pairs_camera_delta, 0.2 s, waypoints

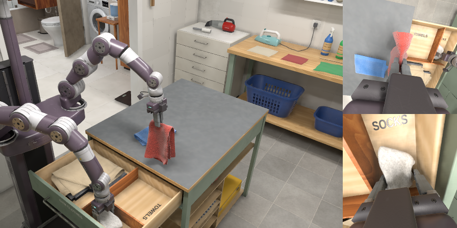R -311 477 1419, -5 85 52, -60 39 -70, 74. L -61 46 1481, 7 89 45, -62 39 -68, 10. Base. Camera 1911, 4 -85 -52

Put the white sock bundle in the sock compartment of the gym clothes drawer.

R: position x=+1 y=-9 z=-6 rotation rx=-0.1 ry=-0.4 rz=-0.2 grip=+4 | L: position x=+0 y=+0 z=+0 rotation rx=+0.0 ry=+0.0 rz=-0.1 grip=-3 | base forward=+0 left=+0 turn_left=+0.0
